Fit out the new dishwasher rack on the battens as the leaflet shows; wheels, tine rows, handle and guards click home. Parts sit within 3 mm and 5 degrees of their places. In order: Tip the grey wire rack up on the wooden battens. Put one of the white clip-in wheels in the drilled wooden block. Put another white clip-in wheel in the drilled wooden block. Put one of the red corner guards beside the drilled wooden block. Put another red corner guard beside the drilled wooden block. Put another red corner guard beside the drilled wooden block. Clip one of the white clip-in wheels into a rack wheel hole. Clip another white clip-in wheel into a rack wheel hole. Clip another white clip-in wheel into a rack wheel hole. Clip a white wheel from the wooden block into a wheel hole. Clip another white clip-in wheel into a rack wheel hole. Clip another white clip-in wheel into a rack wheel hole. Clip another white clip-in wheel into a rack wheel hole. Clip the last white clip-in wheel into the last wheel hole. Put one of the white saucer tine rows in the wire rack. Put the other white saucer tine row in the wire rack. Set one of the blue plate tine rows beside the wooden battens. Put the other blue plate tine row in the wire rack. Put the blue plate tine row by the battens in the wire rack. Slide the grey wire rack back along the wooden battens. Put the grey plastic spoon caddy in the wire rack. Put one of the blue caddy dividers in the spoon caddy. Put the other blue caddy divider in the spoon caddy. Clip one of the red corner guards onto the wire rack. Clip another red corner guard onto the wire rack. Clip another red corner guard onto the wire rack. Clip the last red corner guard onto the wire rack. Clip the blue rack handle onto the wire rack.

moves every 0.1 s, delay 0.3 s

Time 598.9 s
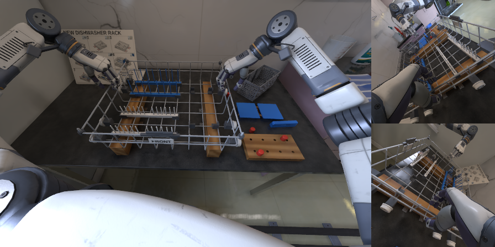C551 R545579360500600500400500503035t515522624i524572625m506572625r490540566l478539559e600559294 L420579363501600500400501502035t515478624i524428625m506428625r490460566l478461560e373551292

R500489500 L500489500
R500495500
L500499500
hold
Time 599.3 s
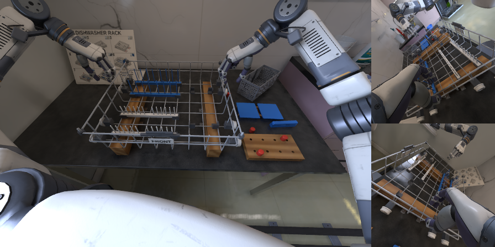C551 R545570360500600500400500502035t515522624i524572625m506572625r490540566l478539559e598553295 L420571363501600500400501502035t515478624i524428625m506428625r490460566l478461560e374550294

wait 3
Rt499493501i500509500m501504500r500500501
Rt499474501i500529497m500520500r499502515l501499507
Rt498457494i499546489m499535496r497523541l499505529
Rt500454484i497542485m498546487r496566544l495539545
Rt499467482i498529484m498539483r497585521l487576525
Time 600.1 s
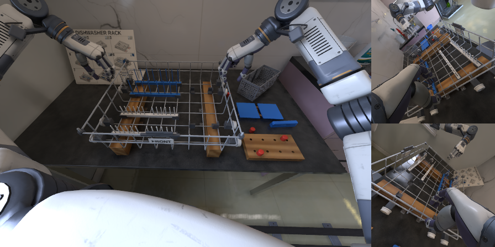C551 R545569360500600500400500502043t515518625i524578625m506575625r490540567l478539559e598553295 L420569363501600500400501502035t515478624i524428625m506428625r490460566l478461560e374550295

Rm499523487r500565498l492578494
Rt501494494r502525493l499545481
Rt502498497r501510494l502516485
R501500500t502503503i500495505m500496504r500498503l503498502 L500499500
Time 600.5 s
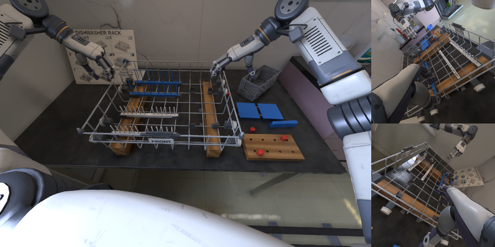C551 R545569360500600500400500502096t514467610i521626609m504625612r486613613l468595605e598553295 L420569363501600500400501502035t515478624i524428625m506428625r490460566l478461560e374550295

R507501500500502500500t501510508i499490508m500490508l502498502 L500495500
R517503500500506500500t500508507i499497502m500499501r500497503l501498502 L500491500
R531505501500511500500t500501501i500497503m500497503r500496503l501498502 L500486500
R542506502500515500500t500500501i500498503m500497503r500496503 L501483500
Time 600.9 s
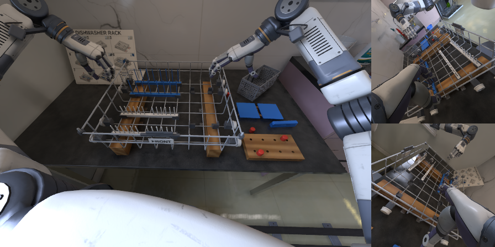C551 R545569360500600500400500502096t515464607i522628608m504629609r487628607l470622587e598553295 L419569363501600500400501502035t515478624i524428625m506428625r490460566l478461560e374550295

R549506502500518500500t500501500i500497503e529504478 L501484500
R551507502500519500500t500503502i500497502l500499501e529502477 L500489500e502495504
R551507502500519500500t500508504i500493503m500497501e525503478 L500494500
R551507502500518500500t500520508i500487505m500493501e522503478
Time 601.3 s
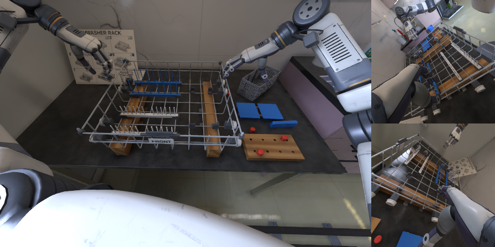C551 R559571361500600500402500521096t515471613i521622614m504622615r487621612l472618591e605555290 L420563363501600500400501502035t515478624i524428625m506428625r490460566l478461560e375549297

R552508502500518500500t499500500i500499500m500499500
R552507502501519500500t500494497i500506498m500502500
R551507502500519500500m500504499 L500500500
R552507502500519500500
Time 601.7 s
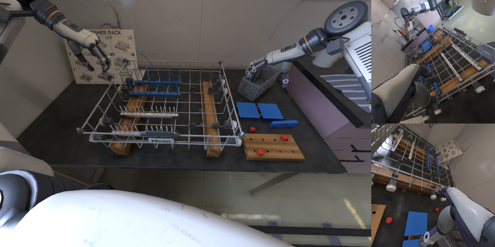C551 R582574362500600500412500547096t515484619i521612619m504616617r487621613l471617592e616556281 L420560363501600500400501502035t515478624i524428625m506428625r490460566l478461560e376547297

R551508502500519499500
R551508502500519499500e510498486
R552507502500519500500e508497488
R552506502500519500500e506496490
